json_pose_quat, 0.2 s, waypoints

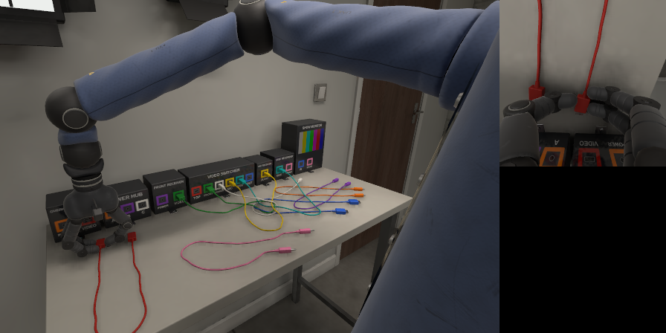R 779 216 3, 11 0 -99, 3 100 0, 15, tips 0 -20 159, 15 16 159, -15 18 161. Base. Camera 82 250 423, 77 -55 -33, -58 -81 0
{"arm": {"position": [0.779, 0.216, 0.003], "rotation": [0.053, 0.015, 0.998, 0.000], "gripper": 0.015, "thumb": [0.000, -0.020, 0.159], "index": [0.015, 0.016, 0.159], "middle": [-0.015, 0.018, 0.161]}, "base": [0.000, 0.000, 0.000]}

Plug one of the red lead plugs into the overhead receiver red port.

{"arm": {"position": [0.779, 0.215, -0.001], "rotation": [0.054, 0.015, 0.998, -0.001], "gripper": 0.016, "thumb": [0.000, -0.021, 0.159], "index": [0.015, 0.017, 0.160], "middle": [-0.015, 0.017, 0.160]}}
